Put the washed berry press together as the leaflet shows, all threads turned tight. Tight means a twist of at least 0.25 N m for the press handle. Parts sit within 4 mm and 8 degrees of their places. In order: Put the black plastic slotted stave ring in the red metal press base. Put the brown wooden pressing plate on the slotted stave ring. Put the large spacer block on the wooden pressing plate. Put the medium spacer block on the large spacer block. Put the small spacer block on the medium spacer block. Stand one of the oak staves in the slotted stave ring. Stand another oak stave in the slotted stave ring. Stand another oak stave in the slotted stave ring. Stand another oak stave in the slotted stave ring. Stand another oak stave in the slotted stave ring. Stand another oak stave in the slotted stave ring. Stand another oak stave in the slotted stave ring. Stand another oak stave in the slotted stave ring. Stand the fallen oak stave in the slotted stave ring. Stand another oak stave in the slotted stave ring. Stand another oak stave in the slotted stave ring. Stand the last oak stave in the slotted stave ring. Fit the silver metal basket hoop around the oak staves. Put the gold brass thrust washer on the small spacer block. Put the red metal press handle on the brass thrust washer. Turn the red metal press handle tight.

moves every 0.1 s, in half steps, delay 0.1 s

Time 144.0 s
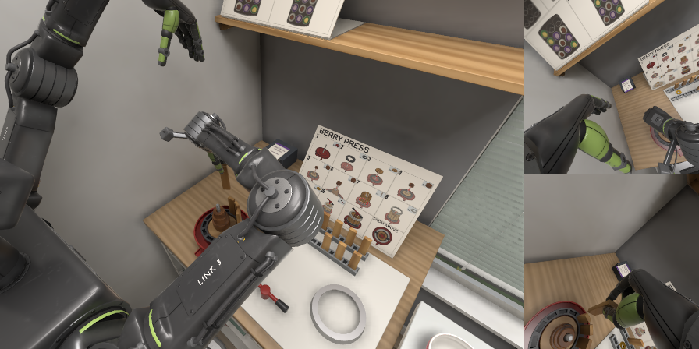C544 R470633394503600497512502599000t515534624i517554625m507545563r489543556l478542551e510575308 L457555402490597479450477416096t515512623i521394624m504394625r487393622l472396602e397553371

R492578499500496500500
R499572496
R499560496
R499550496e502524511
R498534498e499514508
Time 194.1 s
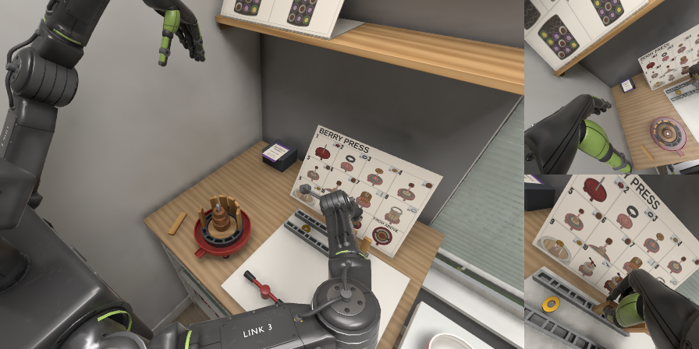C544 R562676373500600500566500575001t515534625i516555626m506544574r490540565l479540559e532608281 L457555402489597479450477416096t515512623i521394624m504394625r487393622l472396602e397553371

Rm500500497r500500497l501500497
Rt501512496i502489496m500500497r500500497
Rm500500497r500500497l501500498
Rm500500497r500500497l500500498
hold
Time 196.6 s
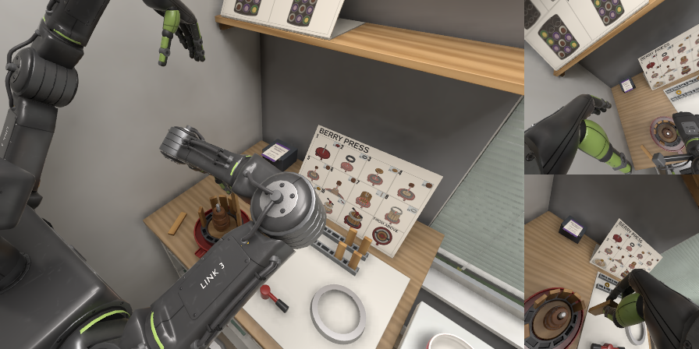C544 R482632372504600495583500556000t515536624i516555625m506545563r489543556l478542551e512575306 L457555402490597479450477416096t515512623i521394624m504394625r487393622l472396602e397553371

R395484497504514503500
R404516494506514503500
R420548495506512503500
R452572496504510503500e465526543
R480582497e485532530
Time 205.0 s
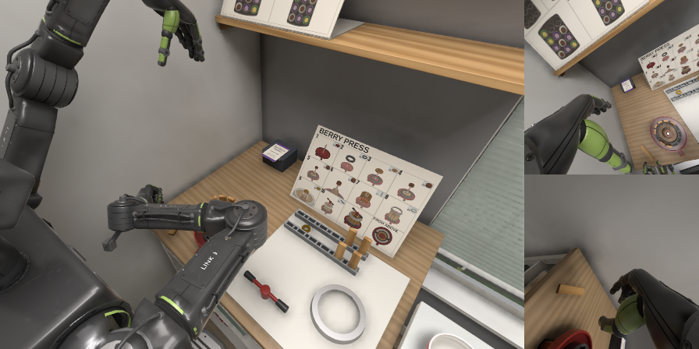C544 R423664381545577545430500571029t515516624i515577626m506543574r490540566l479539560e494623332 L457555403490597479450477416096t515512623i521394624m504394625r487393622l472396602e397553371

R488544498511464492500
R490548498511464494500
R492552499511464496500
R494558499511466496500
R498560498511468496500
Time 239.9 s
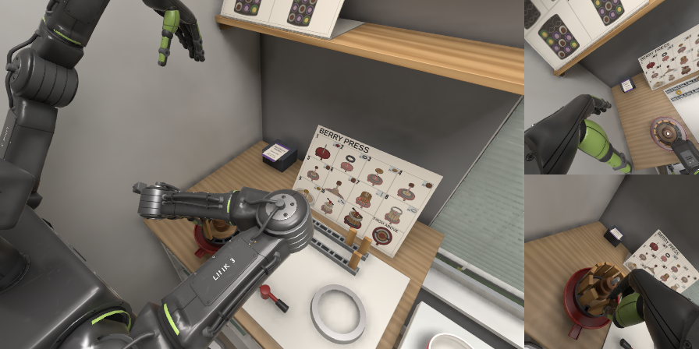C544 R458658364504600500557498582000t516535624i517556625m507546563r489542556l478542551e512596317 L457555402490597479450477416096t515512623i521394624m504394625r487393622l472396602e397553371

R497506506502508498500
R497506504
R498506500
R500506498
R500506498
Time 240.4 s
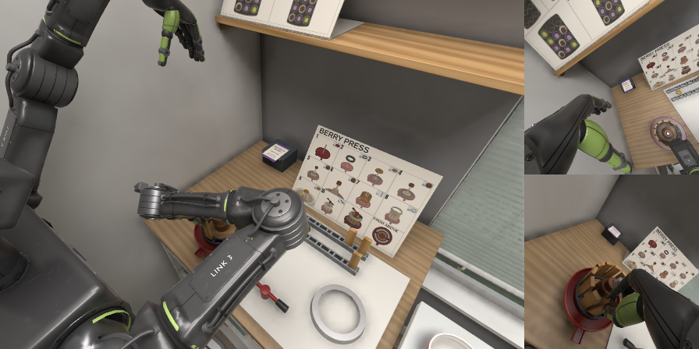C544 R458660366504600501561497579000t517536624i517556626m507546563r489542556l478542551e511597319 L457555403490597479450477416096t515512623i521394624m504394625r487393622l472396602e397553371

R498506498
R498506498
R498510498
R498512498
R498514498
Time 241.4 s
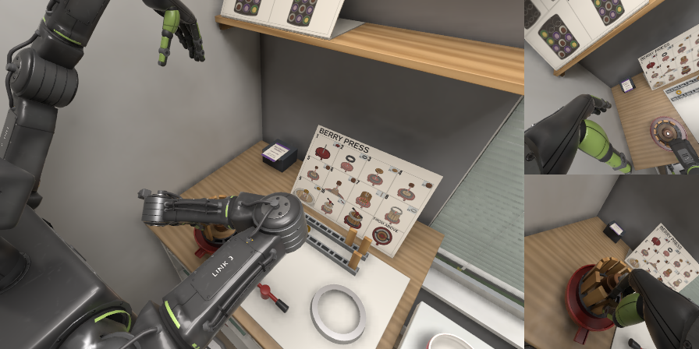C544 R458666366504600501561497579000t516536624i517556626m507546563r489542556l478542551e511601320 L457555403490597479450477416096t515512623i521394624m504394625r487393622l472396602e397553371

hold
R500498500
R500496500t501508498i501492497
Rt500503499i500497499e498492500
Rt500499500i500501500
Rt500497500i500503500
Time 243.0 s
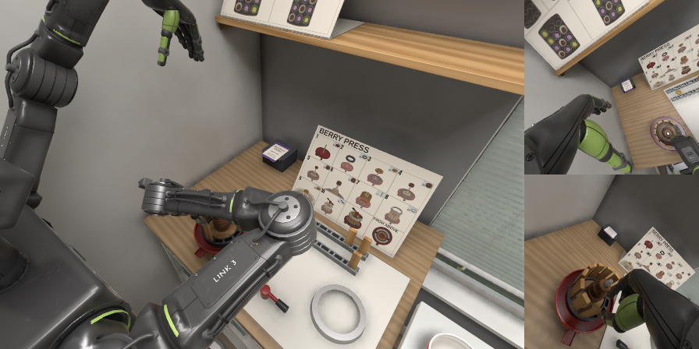C544 R464655365504600501562497579014t515526624i515567626m506543572r490541564l478540557e514595315 L456555403490597479450477416096t515512623i521394624m504394625r487393622l472396602e397553371

R609498487m500501502e560504402
R609504489502502500500r500499501l500500501e552512403
R609508491l500499501
R606510495
R608510497500502500500
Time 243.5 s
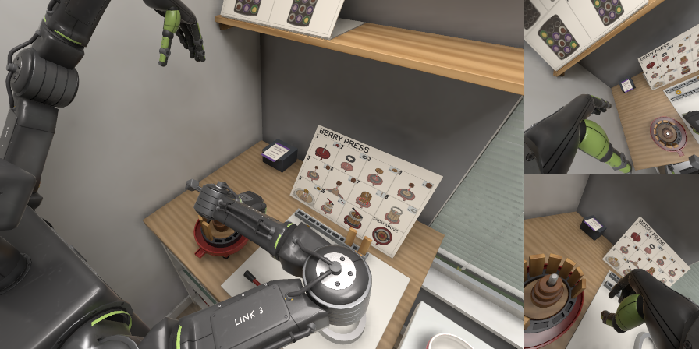C544 R494656362503600501562497578014t515526624i515568626m506544574r490540566l478539559e529597289 L457555402489597479450477416096t515512623i521394624m504394625r487393622l472396602e397553371

R608510497
R608510497500502500500e512512441
R608508499500502500500e508510451
R607506503e504508464
R607508503500502500500 Le504502499
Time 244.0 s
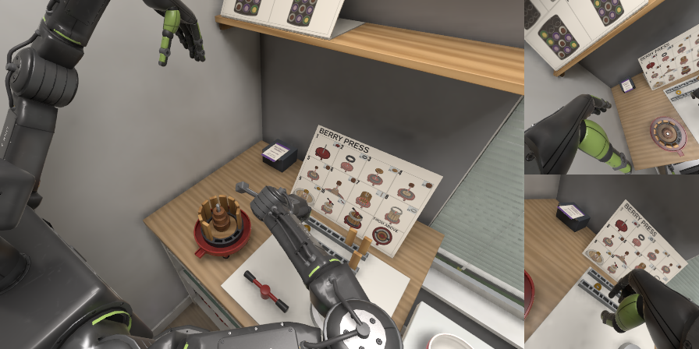C544 R521659362503600501563498577014t515526624i515568626m506544574r490540566l478539559e533601271 L457555402490597479450477416096t515512623i521394624m504394625r487393622l472396602e397553371

R607506503
R605506505500502500500
R602506506500504502500
R598502508
R590502508
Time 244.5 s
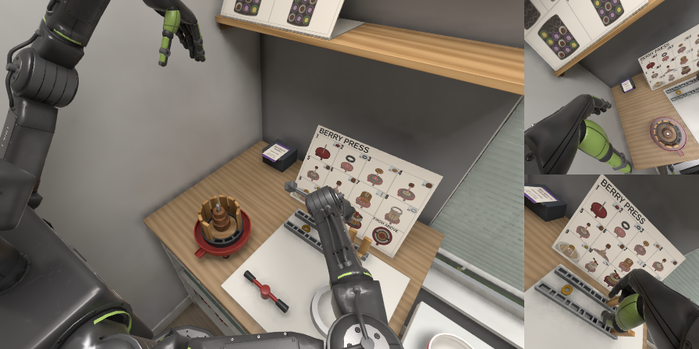C544 R553662363501600500565500576014t515526624i515568626m506544574r490540566l478539559e534604268 L457555402490597479450477416096t515512623i521394624m504394625r487393622l472396602e397553371

R578500507500502500500
R564502506
R540512504500502500500
R518524503
R504516501
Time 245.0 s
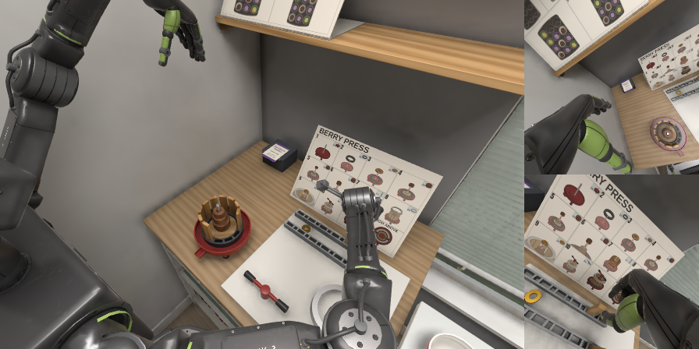C544 R571664365499600500566501575014t515526624i515568626m506544574r490540566l478539559e534606273 L457555402490597479450477416096t515512623i521394624m504394625r487393622l472396602e397553371

hold
hold
hold
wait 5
R494496499
hold
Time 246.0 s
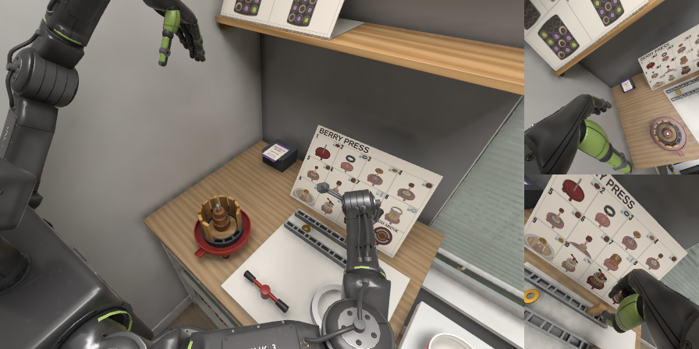C544 R571666365500600500566500575014t515526624i515568626m506544574r490540566l478539559e534608274 L457555402489597479450477416096t515512623i521394624m504394625r487393622l472396602e397553371

hold
hold
R496520499500502500500
R496540499e499512508
R496544499e498514510
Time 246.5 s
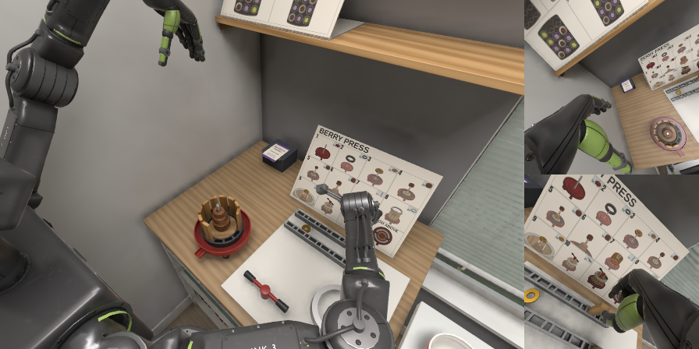C544 R571669365500600500567500574014t515526624i515568626m506544574r490540566l478539559e534608274 L457555402490597479450477416096t515512623i521394624m504394625r487393622l472396602e397553371

R498534500e499514508
R498520498e499510506
hold
R496496499
Rt500505500i500494500
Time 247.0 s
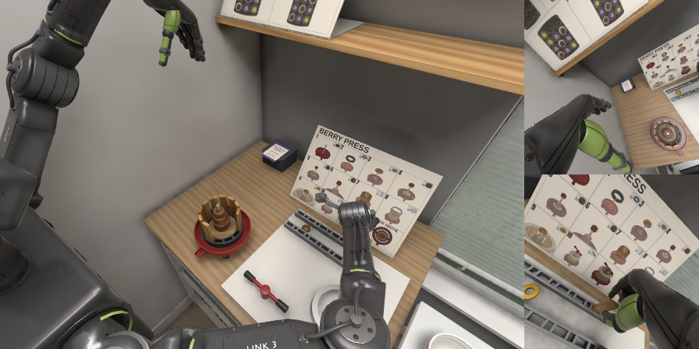C544 R571676365500600500567500574014t515526624i515568626m506544574r490540566l478539559e534610275 L457555402489597479450477416096t515512623i521394624m504394625r487393622l472396602e397553371

hold
Rt500505500i500493500
Rt500504500i501493500
Rt500504500i501493500
Rt500504500i501493500
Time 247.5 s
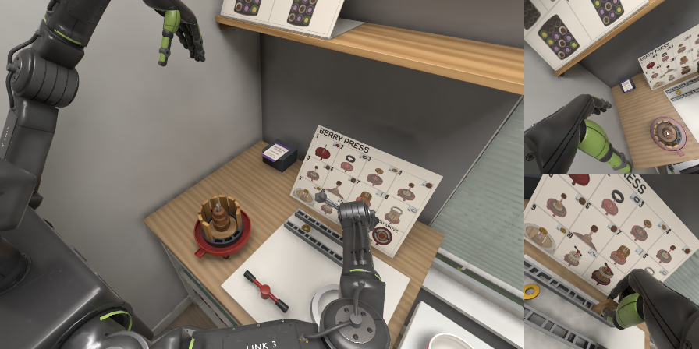C544 R571676365500600500567500574005t515532624i516560626m506544574r490540566l478539559e534610275 L457555402490597479450477416096t515512623i521394624m504394625r487393622l472396602e397553371

Rt500505500i501493499
Rt500504499i501495498
Rt501508497i502491496m500500498r500500498l501501498
Rt502513495i502488495m500500497r500500497
Rt501512496m500500497l501500497
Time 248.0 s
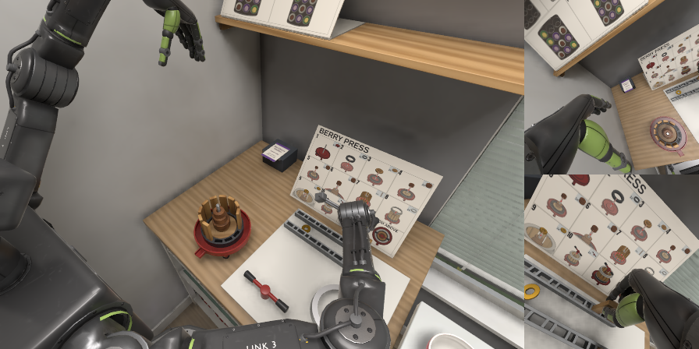C544 R571676365500600500567500574000t515534625i517555626m506544574r490540565l479539559e534610275 L457555402489597479450477416096t515512623i521394624m504394625r487393622l472396602e397553371

Rm500500497r500500497l501500498
Rm500500497r500500497l501500498
Rm500500497r500500497l500500498
hold
R496492499m500500497r500501497l500500498
R496464499
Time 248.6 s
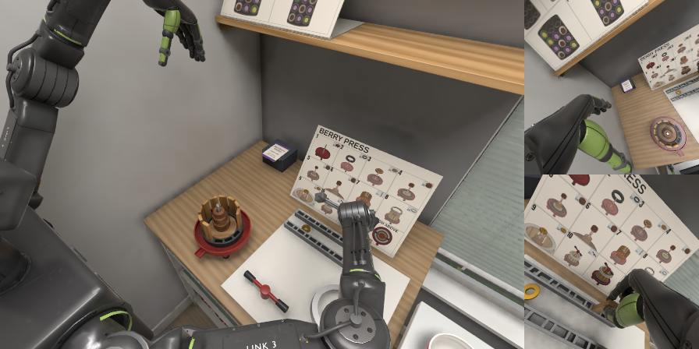C544 R571676365500600500567500574000t515535624i516555626m506544568r490540560l479539554e534610275 L457555402489597479450477416096t515512623i521394624m504394625r487393622l472396602e397553371

R488434498502496500500m500500497r500501498l500501498
R456434497502490498500
R420452495500484498500t502511497m500501497r500501498l500501499
R399464496500482498500e500478476
R393468497500482500500
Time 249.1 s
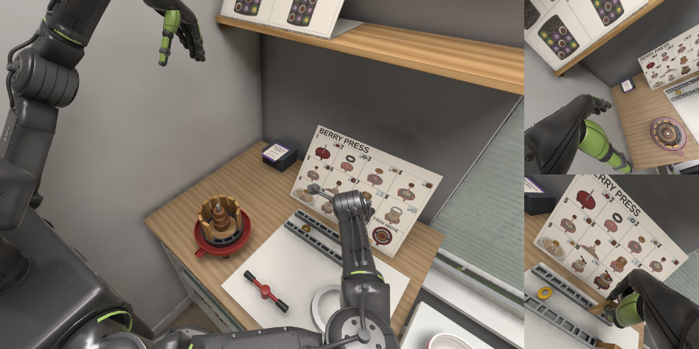C544 R563664365501600501562499579000t515535624i516555626m506544564r490541557l478540552e534606270 L457555402489597479450477416096t515512623i521394624m504394625r487393622l472396602e397553371

R393470497498484500500t502511496r500501499l500501499
R395466497498486500500
R397462496500486500500
R397458496500484502500
R397458496498484502500e495474515
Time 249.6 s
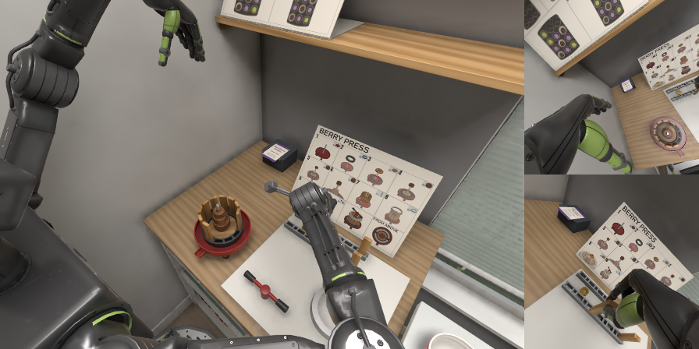C544 R535655364502600501550498587000t515535624i516555626m506545563r490542556l478542551e534602266 L457555402489597479450477416096t515512623i521394624m504394625r487393622l472396602e397553371

R399456498498486500500
R399454498498486500500
R401452498498486502500
R401450498498484502500
R401452498500484502500
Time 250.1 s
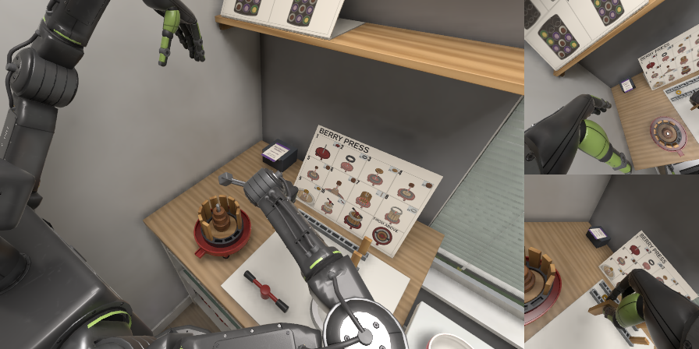C544 R509644363501600500537499593000t515535624i516555626m506545563r490542556l478542551e532595271 L457555402490597479450477416096t515512623i521394624m504394625r487393622l472396602e397553371

R401454498500484500500e483460540
R399456498498484500500
R397460497498482502500
R397474497496480501500
R407504497498480502500
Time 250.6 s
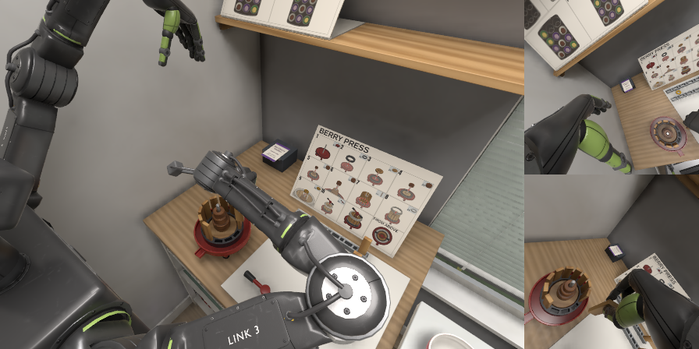C544 R485633363501600500524500597000t515535624i516555626m506545563r490542556l478542551e528585282 L457555402489597479450477416096t515512623i521394624m504394625r487393622l472396602e397553371

R421538497498480502500e482502550
R450566498498484500500e494520538
R478576498500492500500e504536525
R494574497e508542515
R500566498e506540513
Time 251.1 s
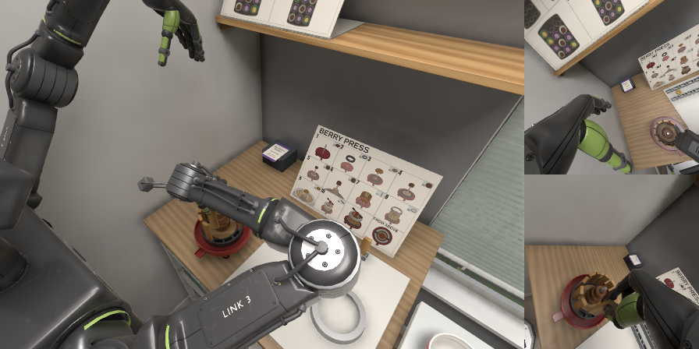C544 R465641363502600497508502600000t515535624i516555626m506545563r490542556l478542551e524587294 L457556403490597479450477417096t515512623i521394624m504394625r487393622l472396602e397553371

R498556498e504536513
R498544498e505526507
R498524498
R498506500500498500500
hold
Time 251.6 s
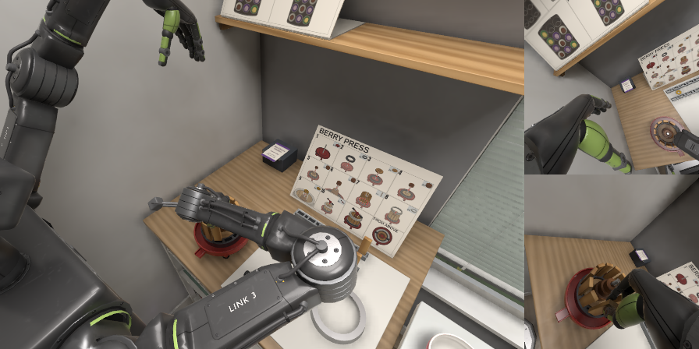C544 R466657362501600498508502600000t515535624i516555626m506545563r490542556l478542551e526594296 L457555402490597479450477416096t515512623i521394624m504394625r487393622l472396602e397553371

R498498498500500500500
R498498498
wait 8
R500498498
hold
hold
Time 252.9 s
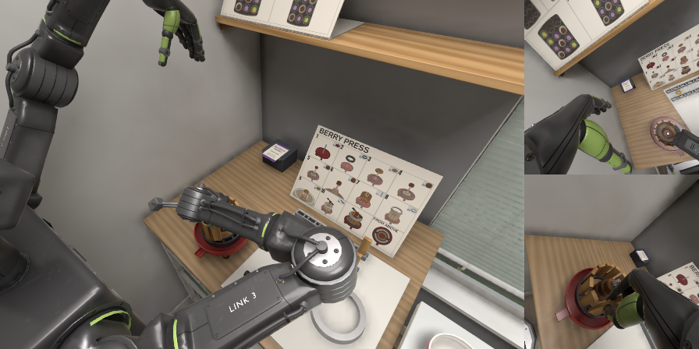C544 R466657363501600498507502600000t515535624i516555626m506545563r490542556l478542551e526595296 L457555402490597479450477416096t515512623i521394624m504394625r487393622l472396602e397553371

hold
R496508499504506499500
R496516501506510499500
R496514499506508499500
R498508500
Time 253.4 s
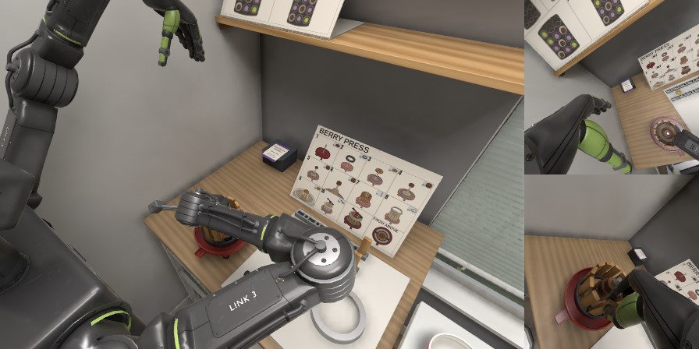C544 R466659363501600500511500599000t515535624i516555626m506545563r490542556l478542551e526596297 L457555402490597479450477416096t515512623i521394624m504394625r487393622l472396602e397553371

R496506499500500500500t503511497r499501500
R496506497
R498506498
R498508500
R498510500
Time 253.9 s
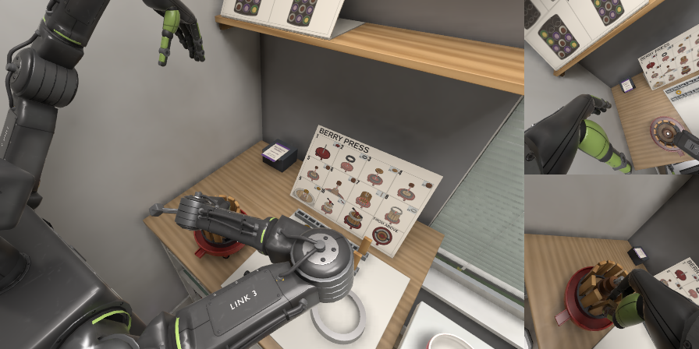C544 R466662363501600501512499599000t516535624i516555626m506545563r489543556l478542551e526598298 L457555402490597479450477416096t515512623i521394624m504394625r487393622l472396602e397553371

R498512500
R498514498
R498514498
R498510498
R498506500
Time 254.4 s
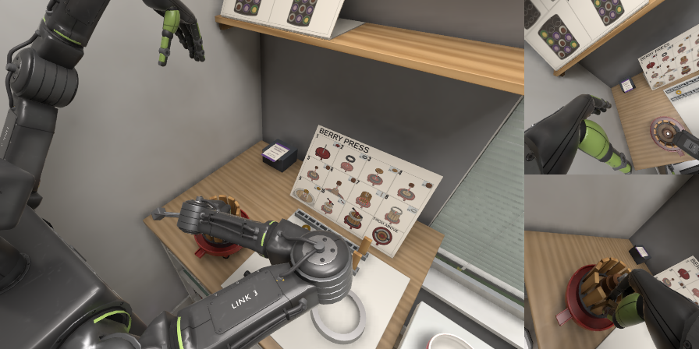C544 R466666363501600501512499599000t516535624i516555626m506545563r489543556l478542551e526601298 L457555402490597479450477416096t515512623i521394624m504394625r487393622l472396602e397553371

R498504500
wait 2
R498500498
Rt501508498i501492497
Rt500503499i500497499
Rt500499500i500501500
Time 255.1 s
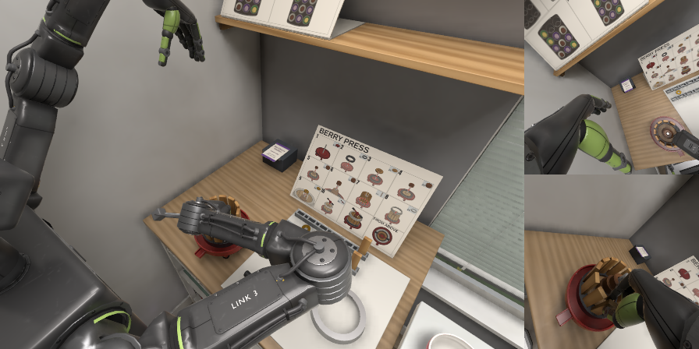C544 R465666363501600501512499599000t516535624i516555626m506545563r489543556l478542551e526601298 L457555402490597479450477416096t515512623i521394624m504394625r487393622l472396602e397553371

R498498498t500497500i500503500
Rt501495500i500505500
Rt500493500i499510500m500498503r500498503l501498504
Rt500497500i499508500m500499504r501497504l500499503
Rt499500500i499504500m500499507r500500505l501498505
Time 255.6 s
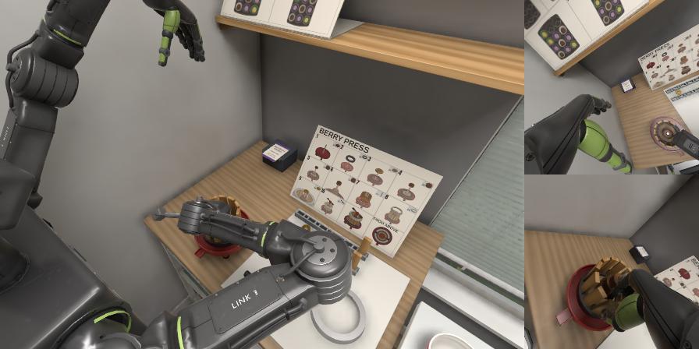C544 R466666363501600501512499599011t516528624i516563626m506544564r490542558l478540553e526601298 L457555402490597479450477416096t515512623i521394624m504394625r487393622l472396602e397553371

R498492500t499499500i499503500r500500503l500500503
R502464498500502500500l500500503
R511436496500506500500m500500502r500500502l500500502e501456480
R545444485502516498500m500500502r500500502e514464454
R583472475502524498500m500500502r500500502l501500501e524488427
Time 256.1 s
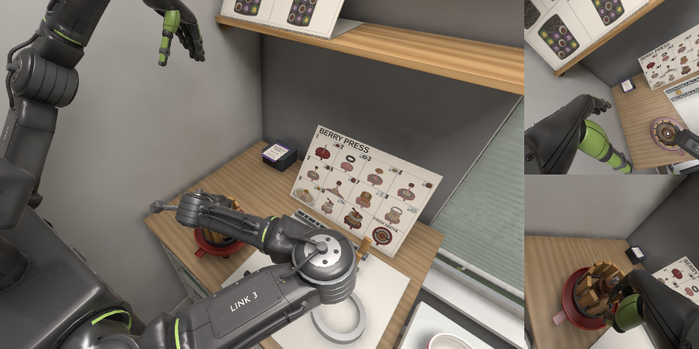C544 R467659363501600501514499599014t515527624i515567626m506543570r490541562l478540557e526597296 L457555403490597479450477416096t515512623i521394624m504394625r487393622l472396602e397553371

R606496471500526498500m500500502r500500502l501500501
R610506471500522498500m500500502
R609508475500520500500l500500501
R609510477500520500500m500501501r500499501
R607512477500518498500e506514424
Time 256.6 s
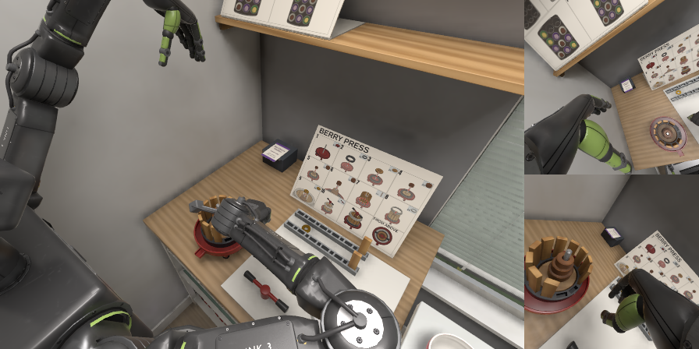C544 R497657355502600502537498593014t515527624i515568626m506543573r490541565l478540559e533598274 L457555402489597479450477416096t515512623i521394624m504394625r487393622l472396602e397553371

R607510479500516498500
R606506481500516500500m500500501
R609508479498516500500l501499500
R610506481500516500500
R608506483500516500500
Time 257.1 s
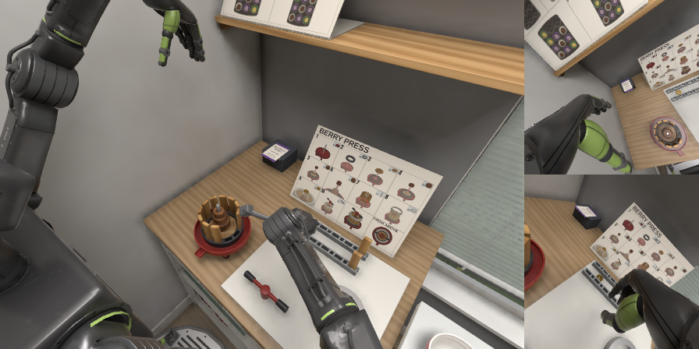C544 R527661350502600501550498586014t515527624i515568626m507543574r490540566l479539559e533603255 L457555402489597479450477416096t515512623i521394624m504394625r487393622l472396602e398553371

R608502485500514500500e497502481
R605500487500514500500e498496488
R601498488500514500500
R593498489500512500500
R581498491500510500500
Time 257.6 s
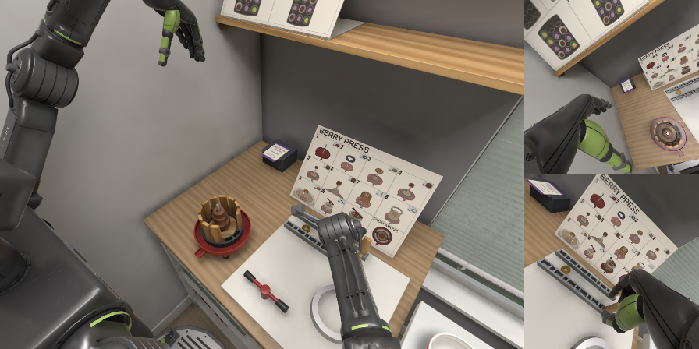C544 R556662346501600500561499579014t515527624i515568626m507543574r490540566l479539559e533604250 L457555402490597479450477416096t515512623i521394624m504394625r487393622l472396602e397553371

R568500495500510500500
R543512497500508500500
R518524499500506500500
R504518499
hold
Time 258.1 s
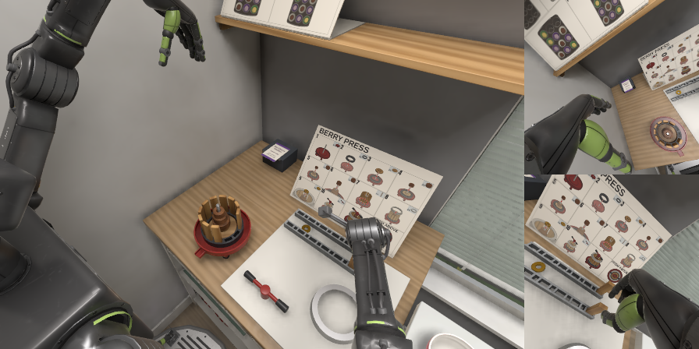C544 R569666345500600500567500575014t515527624i515568626m507543574r490540566l479539559e533606253 L457555402490597479450477416096t515512623i521394624m504394625r487393622l472396602e397553371

R496498499
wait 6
R496496499
hold
hold
R498510500
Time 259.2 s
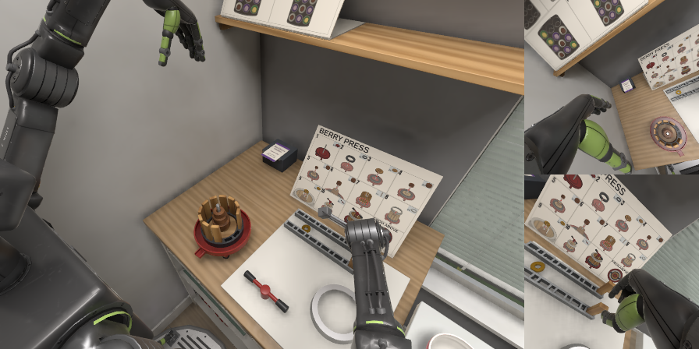C544 R569666345500600500567500574014t515527624i515568626m507543574r490540566l479539559e533606253 L457555402489597479450477416096t515512623i521394624m504394625r487393622l472396602e397553371

R498524500
R498532500500498500500
R498530502
R498526500
R498518500
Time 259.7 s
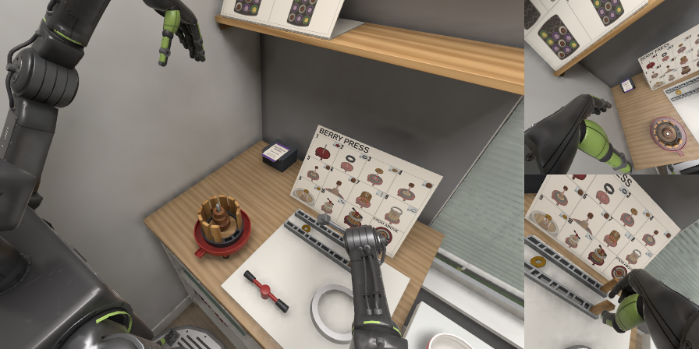C544 R569673345500600500566500575014t515527624i515568626m507543574r490540566l479539559e534608254 L457555402489597479450477416096t515512623i521394624m504394625r487393622l472396602e397553371

R496510499
hold
hold
Rt500505500i501494500
hold
Ri501494500
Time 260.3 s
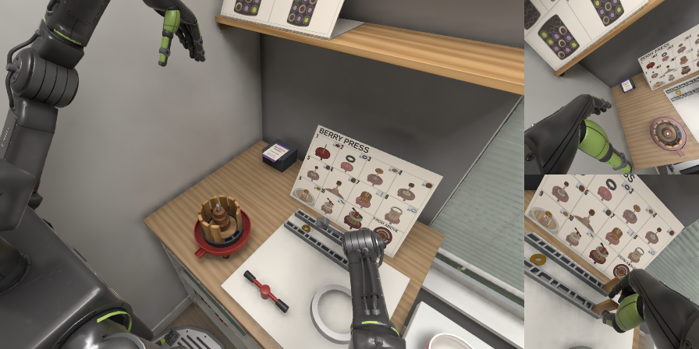C544 R569675345500600500566500575012t515528624i515566626m507543574r490540566l479539559e534609254 L457555402489597479450477416096t515512623i521394624m504394625r487393622l472396602e397553371

Rt500504500i500494500
Rt500504500i500494500
Rt500504500i501494500
Rt500504500i501493500
Rt500502500i501496499
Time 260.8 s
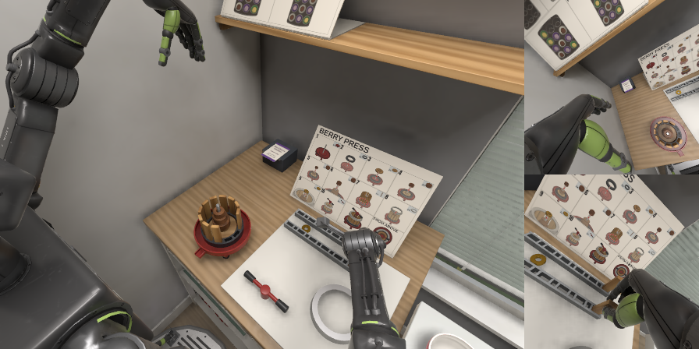C544 R569675345500600500566500575001t515534624i516557626m507544574r490540566l479539559e534609254 L457555402490597479450477416096t515512623i521394624m504394625r487393622l472396602e397553371

Rt501506498i501493497m500500498r500500499l500501499
Rt501511496i501490496m500500497r500500497l500500497
Rt501512496i501489496m500500497
Rt501512496i502488496m500500497r500500497l501500497
Rm500500497r500500497
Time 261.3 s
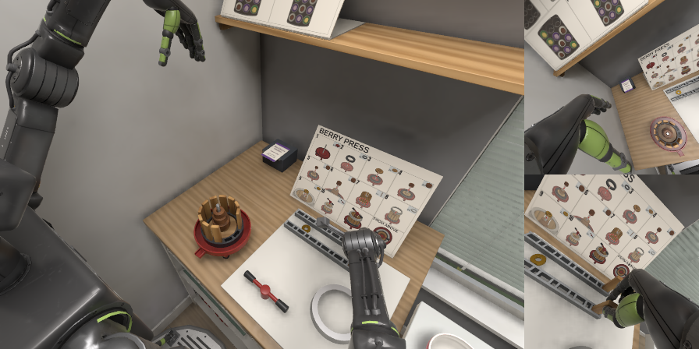C544 R569675345500600500566500575000t515535624i516555626m507544572r490540563l479539557e534609254 L457555402489597479450477416096t515512623i521394624m504394625r487393622l472396602e397553371

Rm500500497l501501498
Rm500500497r500500497l500500498
R498490498
R498462498m500500497r500501497l500500498e498482498
R492430501500496500500
